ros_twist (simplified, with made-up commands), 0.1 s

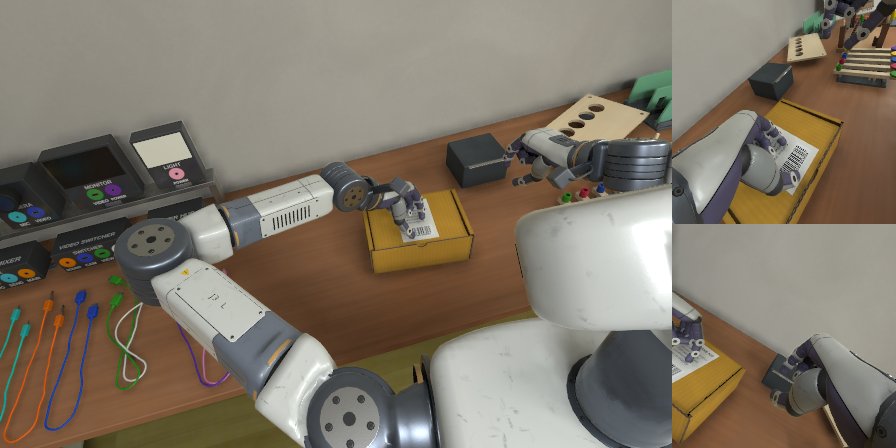R 532 -95 197, 35 29 -89, 87 26 42, 14, tips 15 26 125, 15 67 126, 6 43 74, -10 40 66, -21 39 60. L 509 95 98, -20 -37 -91, -86 51 -2, 25, tips 15 -20 125, 15 -76 125, 7 -44 74, -9 -41 65, -21 -39 59. Base. Camera -57 184 736, 68 10 -73, -1 -99 -14

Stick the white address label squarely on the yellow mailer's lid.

right_twist: {linear: {x: 0.000, y: 0.000, z: 0.000}, angular: {x: 0.00, y: 0.00, z: 0.00}}
right_gripper: {position: 0.056}
right_thumb: {thumb_x: -0.001, thumb_y: -0.115, thumb_z: 0.001}
right_index: {index_x: 0.000, index_y: 0.116, index_z: 0.001}
right_middle: {middle_x: 0.000, middle_y: 0.000, middle_z: 0.000}
right_ring: {ring_x: 0.000, ring_y: 0.000, ring_z: 0.000}
right_little: {little_x: 0.000, little_y: 0.000, little_z: 0.000}
left_twist: {linear: {x: -0.021, y: 0.086, z: 0.133}, angular: {x: 0.10, y: -0.01, z: 0.17}}
left_gripper: {position: 0.073}
left_thumb: {thumb_x: 0.004, thumb_y: 0.101, thumb_z: -0.020}
left_index: {index_x: 0.010, index_y: -0.091, index_z: -0.018}
left_middle: {middle_x: 0.000, middle_y: 0.000, middle_z: 0.000}
left_ring: {ring_x: 0.000, ring_y: 0.000, ring_z: 0.000}
left_little: {little_x: 0.000, little_y: 0.000, little_z: 0.000}
cmd_vel: {linear: {x: 0.000, y: 0.000}, angular: {z: 0.00}}
